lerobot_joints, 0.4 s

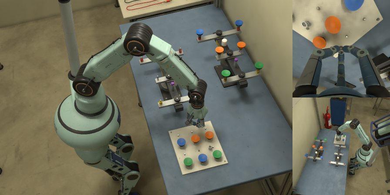R joints 26 33 104 5 36 -133, 434 -218 76, 1 0 -100, -23 97 -1, 10, tips 0 -13 146, 10 7 146, -12 7 146. Torso joints 287. Base. Camera 95 -1209 1597, 7 62 -78, 97 -23 -9
{"j1.pos": 25.8, "j2.pos": 32.5, "j3.pos": 104.3, "j4.pos": 5.2, "j5.pos": 36.2, "j6.pos": -133.1, "grip.pos": 7, "thumb_x.pos": 0.0, "thumb_y.pos": -12.9, "thumb_z.pos": 146.3, "index_x.pos": 10.4, "index_y.pos": 6.5, "index_z.pos": 146.3, "middle_x.pos": -12.1, "middle_y.pos": 6.9, "middle_z.pos": 145.9, "t1.pos": 287.5, "forward.pos": 0.0, "left.pos": 0.0, "turn_left.pos": 0.0}

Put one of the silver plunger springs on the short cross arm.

{"j1.pos": 19.1, "j2.pos": 21.8, "j3.pos": 107.6, "j4.pos": 3.5, "j5.pos": 43.7, "j6.pos": -115.0, "grip.pos": 0, "thumb_x.pos": 0.0, "thumb_y.pos": -3.5, "thumb_z.pos": 141.9, "index_x.pos": -1.4, "index_y.pos": -0.9, "index_z.pos": 139.1, "middle_x.pos": -1.1, "middle_y.pos": 0.8, "middle_z.pos": 139.8, "t1.pos": 287.5, "forward.pos": -0.1, "left.pos": 0.1, "turn_left.pos": 0.0}
